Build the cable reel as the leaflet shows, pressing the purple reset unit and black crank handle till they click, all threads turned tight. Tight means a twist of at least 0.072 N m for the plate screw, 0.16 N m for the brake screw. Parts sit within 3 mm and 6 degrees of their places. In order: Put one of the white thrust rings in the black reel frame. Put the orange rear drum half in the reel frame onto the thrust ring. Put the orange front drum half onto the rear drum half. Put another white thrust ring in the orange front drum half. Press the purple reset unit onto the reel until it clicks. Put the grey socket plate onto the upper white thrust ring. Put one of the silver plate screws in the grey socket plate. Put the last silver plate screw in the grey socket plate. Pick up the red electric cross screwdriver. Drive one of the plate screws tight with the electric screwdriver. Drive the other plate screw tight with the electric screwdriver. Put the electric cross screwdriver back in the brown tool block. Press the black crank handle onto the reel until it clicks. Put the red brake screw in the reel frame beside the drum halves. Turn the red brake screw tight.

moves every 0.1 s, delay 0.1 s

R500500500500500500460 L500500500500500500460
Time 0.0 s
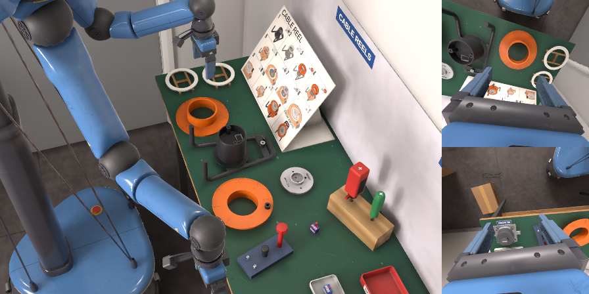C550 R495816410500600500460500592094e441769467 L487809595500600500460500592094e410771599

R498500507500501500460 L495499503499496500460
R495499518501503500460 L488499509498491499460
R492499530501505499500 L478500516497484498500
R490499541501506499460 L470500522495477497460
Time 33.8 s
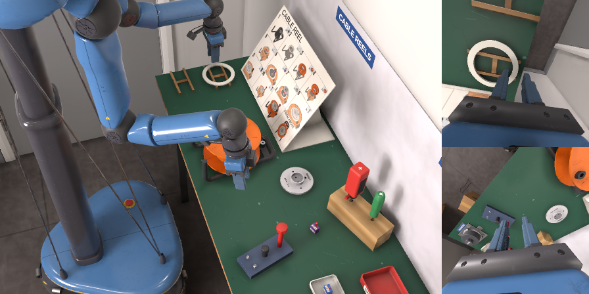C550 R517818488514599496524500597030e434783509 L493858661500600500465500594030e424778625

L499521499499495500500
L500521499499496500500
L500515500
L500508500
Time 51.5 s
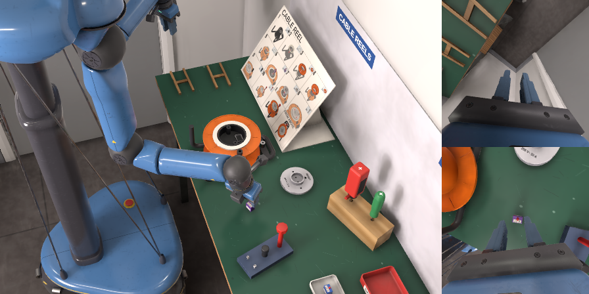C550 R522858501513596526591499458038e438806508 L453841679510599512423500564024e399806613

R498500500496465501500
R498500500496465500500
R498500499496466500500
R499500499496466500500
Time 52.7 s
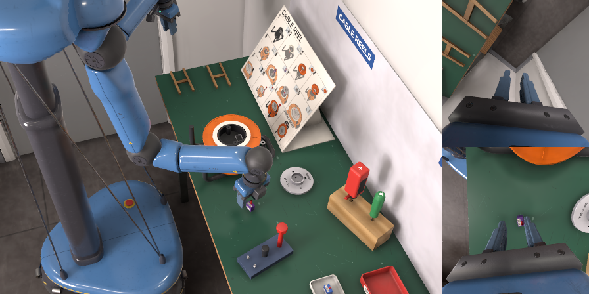C550 R521858501490599513579500562038e448805507 L453841679510599512423500564024e399806613

R500499500
R500495500e500495500 L500495500e500495500
R500488500e500488500 L500487500e500488500
R500480500e501482500 L500480500e500482500
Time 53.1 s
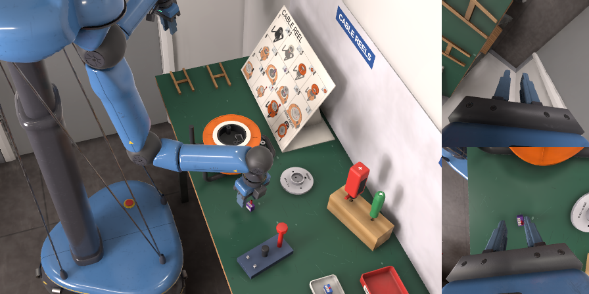C550 R521855501490599513579500562038e448802507 L453838679510599512423500564024e399804613

R499474499e501480500 L500475500e501480501
R499475499e501479500 L500476500e501479501
R500478500e501479500 L500477500e500479500
R500481501e501479500 L500480500e500479500
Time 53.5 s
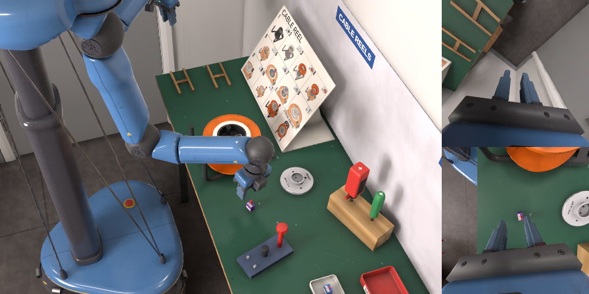C550 R521845501490599513579500562038e448793507 L453828679510599512423500564024e399795613

R500480500e500479500 L500480500e500479500
R500482500e500479500 L500482500e499479499
R500488500e500482500 L499488500e499482498
hold
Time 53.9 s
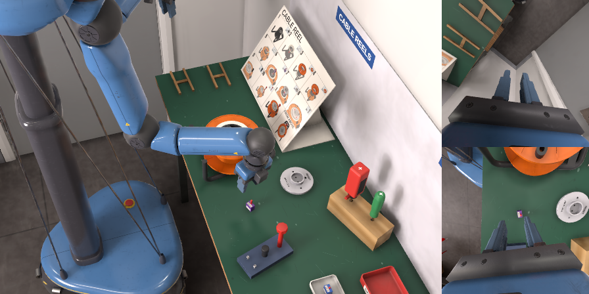C550 R521837501490599513579500562038e448784507 L453821679510599512423500564024e399786613

hold
R500500500
L501499500
hold
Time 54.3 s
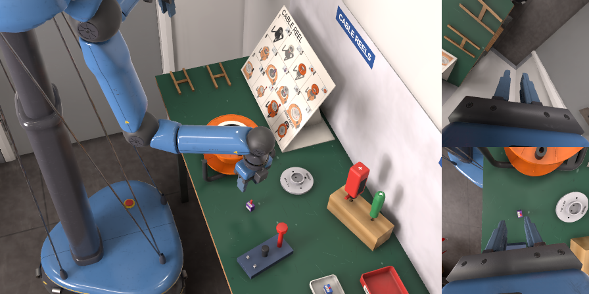C550 R521837501490599513579500562038e448784507 L453821679510599512423500564024e399785613

R500501500500496500500
R500504499500489499500
R500507499499481498500
R500510499498472498500
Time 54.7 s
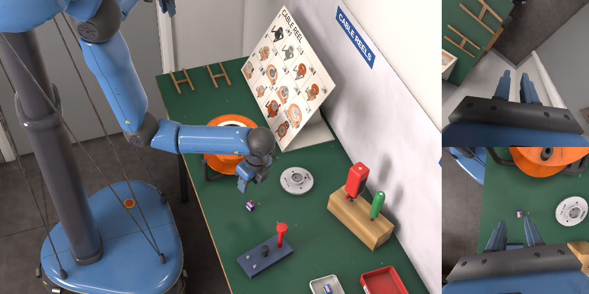C550 R521839501489599511568499573038e448784507 L453821679510599512423500564024e399785613

R500513499498467497500
R501513499498465496500
R501513499499465496500
R501513499499464496500
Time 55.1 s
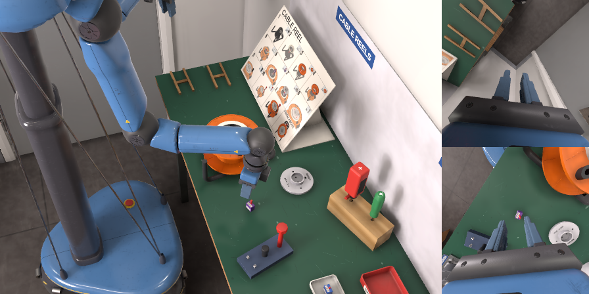C550 R521845500491600503522499597038e447784508 L453821679510599512423500564024e399785613

R500514499499464496500
R501514500500464496500
R502513500501465496500
R502512500501467497500
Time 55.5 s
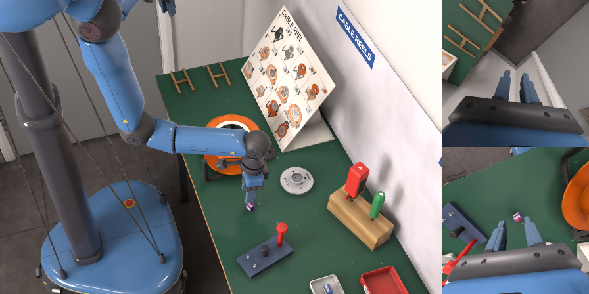C550 R522851500496600499469499595038e445785508 L453821679510599512423500564024e399785613

R501511500501471497500
R500508500501478497500
R500505500501487498500
R500502500500494500500
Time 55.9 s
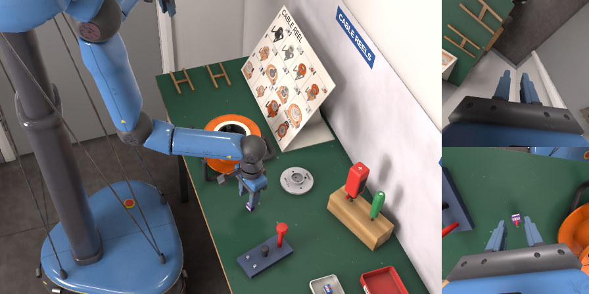C550 R522855500500600500439500579038e444785508 L453821679510599512423500564024e399785613

hold
hold
hold
hold
R500508500500501499500
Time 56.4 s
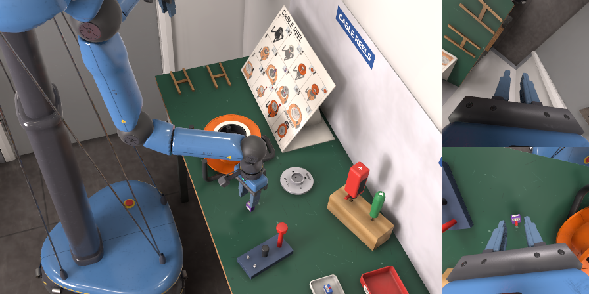C550 R522855500499600500438500578038e444785508 L453821679510599512423500564024e399785613

R500516501
R500520501
R501520500
R500516500
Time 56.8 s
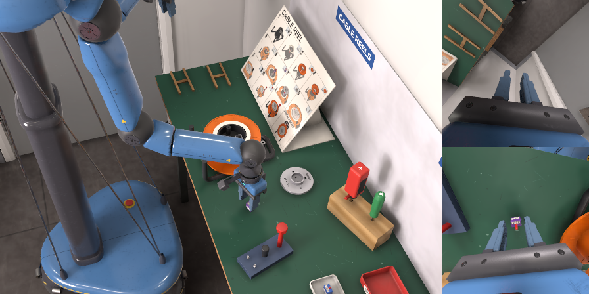C550 R522862500500600500438500579038e445784508 L453821679510599512423500564024e399785613

R500511500
R500505500
hold
hold
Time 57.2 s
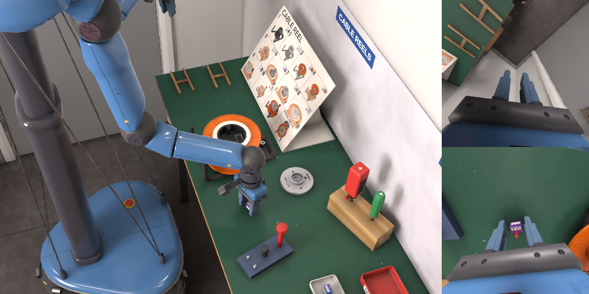C550 R522866500500600500438500579038e446784508 L453821679510599512423500564024e399785613

R500500500500500500462
R500500500
hold
hold
hold
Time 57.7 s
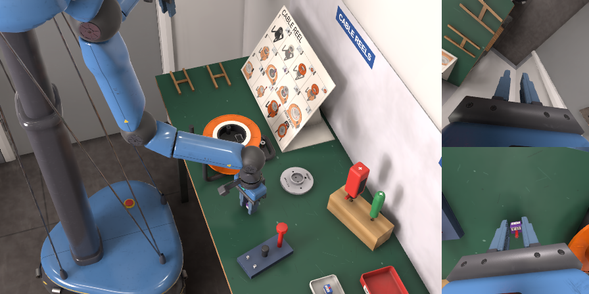C550 R522866500500600500438500579023e446784508 L453821679510599512423500564024e399785613

hold
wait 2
R499489503
R499477508500502500500
R497469518500504500500
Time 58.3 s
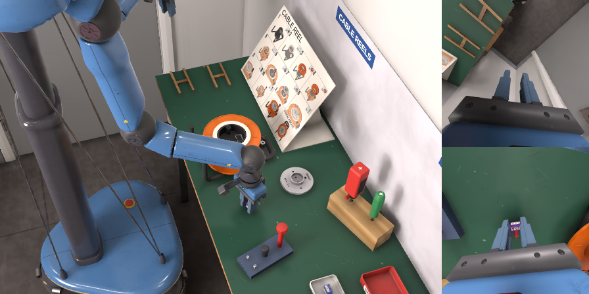C550 R522863501500600500439500579023e444785508 L453821679510599512423500564024e399785613

R495464527501506500500
R494461532501507500500
R494461533500507500500
R494461534500508500500
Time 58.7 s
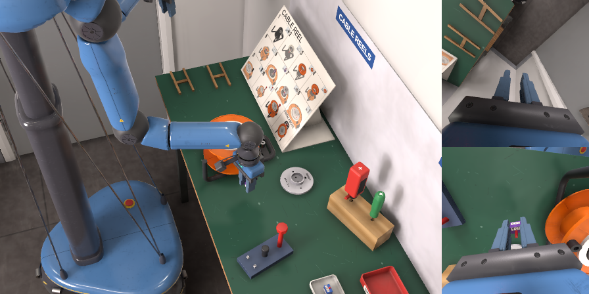C550 R520847513501600500446501584023e440785510 L453821679510599512423500564024e399785613

R495462535501508501500
R494470540501508501500
R493478545500508500500
R492487549500508500500
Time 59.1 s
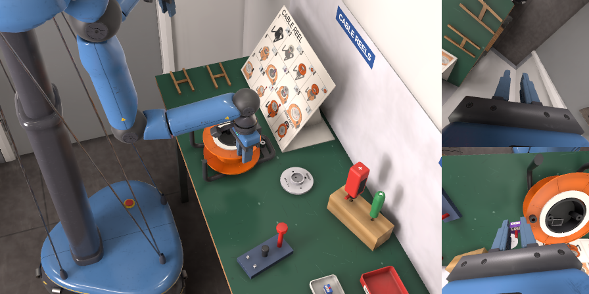C550 R517833529501600500457501590023e440785512 L453821679510599512423500564024e399785613

R492497550501508501500
R492508546501507501500
R494516538501506500500
R497518523
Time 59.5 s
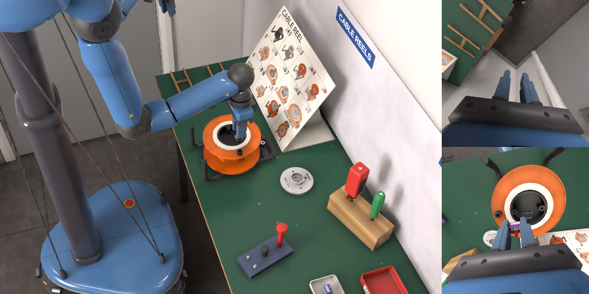C550 R514833550500600499467501594023e443785515 L453821679510599512423500564024e399785613

R499516508
R499511501
R499506500
hold
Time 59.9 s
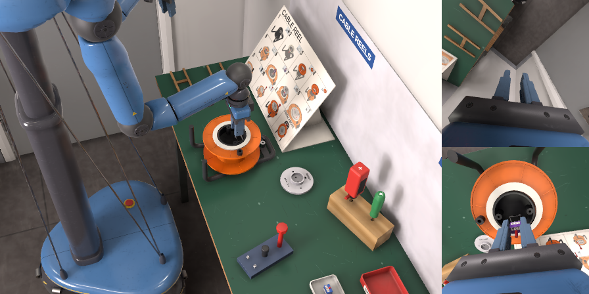C550 R513839554500600500469500595023e443785515 L453821679510599512423500564024e399785613

hold
hold
hold
hold
